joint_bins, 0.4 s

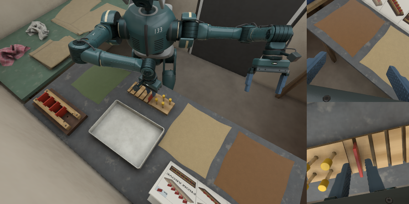R joints 107 8 -100 101 -74 79 -62, 366 44 874, -1 1 -100, -48 -88 0, 27. L joints 132 97 -96 104 88 -84 7, 422 520 1050, 67 0 -74, 0 -100 0, 110. Torso joints 265. Base. Camera 815 136 1576, -49 -9 -87, -12 99 -4

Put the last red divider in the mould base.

123 127 123 128 122 124 129 62 128 128 128 128 128 128 128 255 128 128 128 128
